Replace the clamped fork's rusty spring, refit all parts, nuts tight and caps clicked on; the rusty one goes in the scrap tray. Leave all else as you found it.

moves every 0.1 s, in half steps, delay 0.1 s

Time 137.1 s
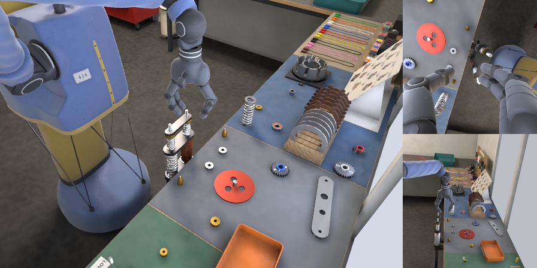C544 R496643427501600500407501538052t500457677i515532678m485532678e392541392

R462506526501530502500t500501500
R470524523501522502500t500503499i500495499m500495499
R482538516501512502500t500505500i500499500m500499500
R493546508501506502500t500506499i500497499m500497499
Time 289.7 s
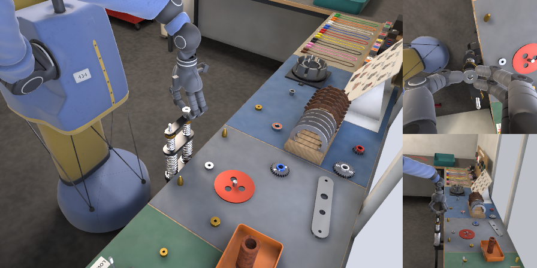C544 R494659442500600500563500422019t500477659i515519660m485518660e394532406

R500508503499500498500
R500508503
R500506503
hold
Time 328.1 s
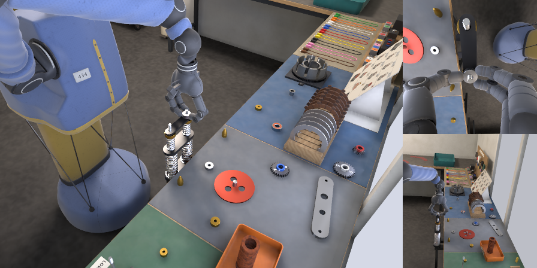C544 R494662442500600500431500573020t500476659i515520661m485518661e399543393

R498496501500594500500e508522481
R498496501500594500500
R500496503498594501500
R500496503498594501500e509520486
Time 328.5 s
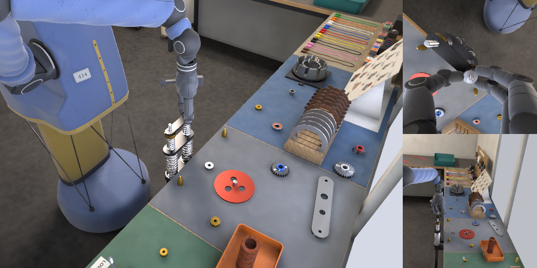C544 R494662441500600500498500600020t500477658i515519660m485519661e401548388

R501498502500594500500m500491496
R501498502499594498500e507520482
R500498503500492500500
hold
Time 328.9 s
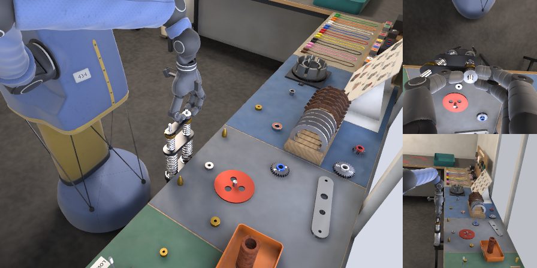C544 R494662442501600500556500583020t500477658i515519660m485519661e402552385

hold
hold
hold
hold
R495498504498500501500t500510495i500489494m500491494
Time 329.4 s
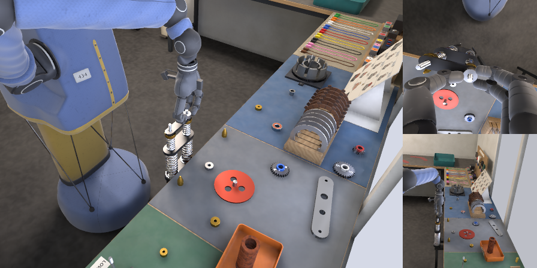C544 R495662441500600500539500592019t500477658i515520660m485517661e402551385

R495498504498512501500t500514492i500486492m500487492
R495498504500526500500i500485492
R497498502500532500500t500514493e501508494
R497498502500532500500m500486492
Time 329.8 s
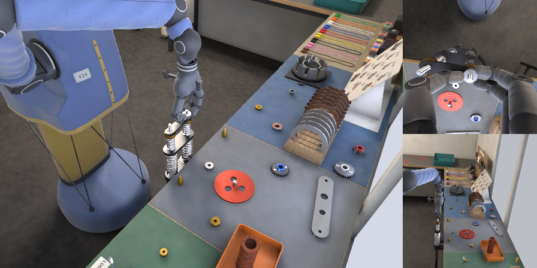C544 R494662441500600501551499586019t500478658i515520660m485518661e402552384

R498498504497520500500
R498498504497508500500
hold
hold
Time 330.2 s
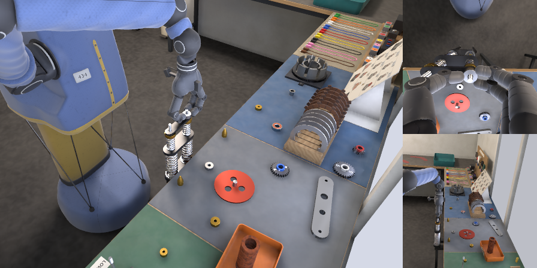C544 R494662441500600500560500580019t500477658i515519660m485518661e402553384

Rt500507497i500493496m500492496
Rt500499500i500499500m500499500
Rt500498500i500502500m500501500
Rt500497500i500503500m500503500
Rt500497500i500504500m500504500
Rt500492501i500509500m500511499
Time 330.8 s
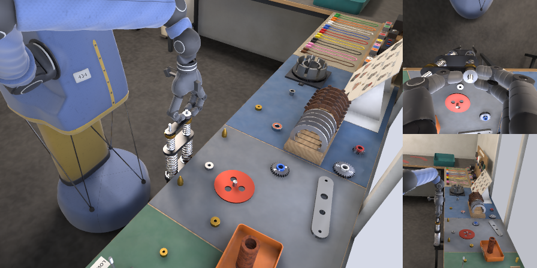C544 R494662441500600500561500579024t500475658i515521660m485520661e403553384

R500498503500500500500t500493500m500511499
Rt500497500m500507499
Rm500502500
hold
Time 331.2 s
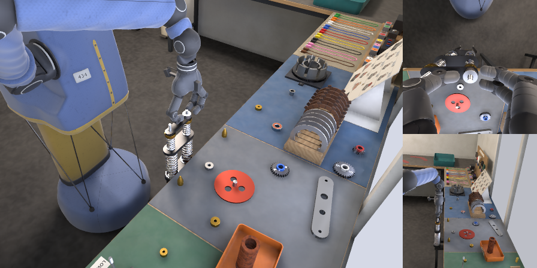C544 R494662441500600500561500579038t500469658i515530661m485530660e403553384

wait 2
R500488503
R500472503
R500448503500496500500
R502426499500492500500e478466521
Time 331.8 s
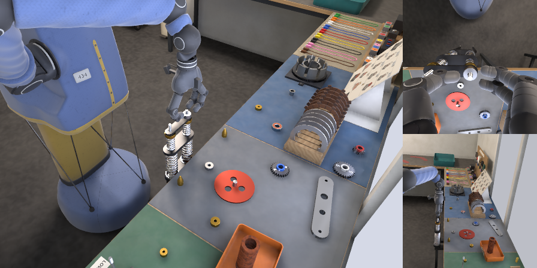C544 R494658441500600500560500580038t500469658i515530661m485530660e402552385

R508434491500472500500e475454536
R517470482500442500500e488464534
R524498472498422501500e502482523
R528516467500416500500e510494513
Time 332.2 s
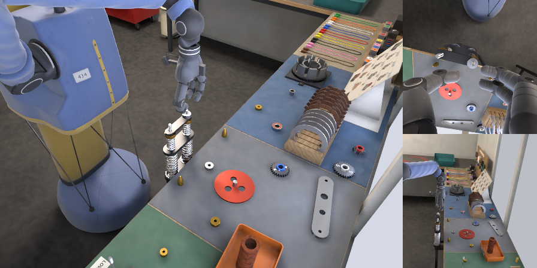C544 R497648438500600500532500595038t500469658i515530661m485530660e397543391

R526526468500414500500e512498509
R526526468500410500500e514498512
R527526470499408498500e515498514
R526526468499408498500e515498514
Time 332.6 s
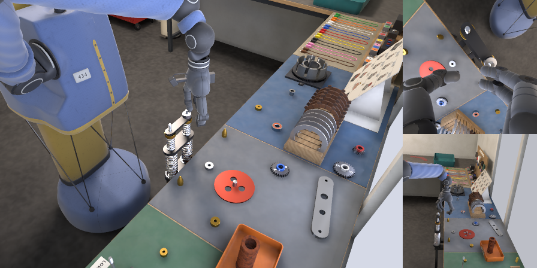C544 R503654430499600500466499594038t500469658i515530661m485530660e399542395

R526526468499410498500e515498514
R526528468499410498500e519498516
R526530468500410500500e520498517
R528544467502410499500e527506512
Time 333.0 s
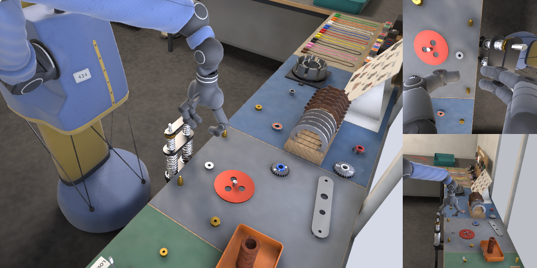C544 R509661422499600500414500550038t500469658i515530661m485530660e403541399

R524564469500414497500e534520502
R519582476499434498500e538550467
R512588486499458498500e540580433
R505574494499478498500e530582430
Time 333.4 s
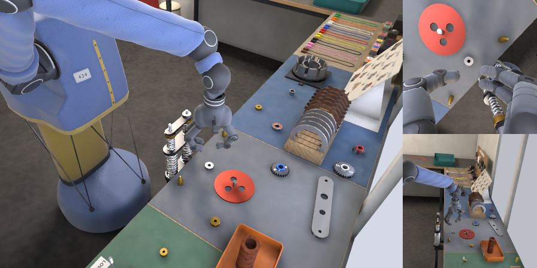C544 R514677416499600500400499496038t500469658i515530661m485530660e410545399

R500548500e518564447
R498520504e510538470
R499502506e504514489
R499498506500500500500e503506498
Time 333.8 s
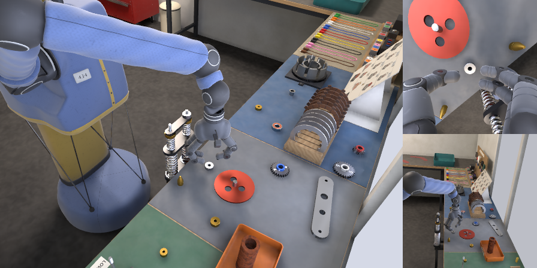C544 R514686415500600499401500490038t500469658i515530661m485530660e414558387

hold
hold
hold
hold
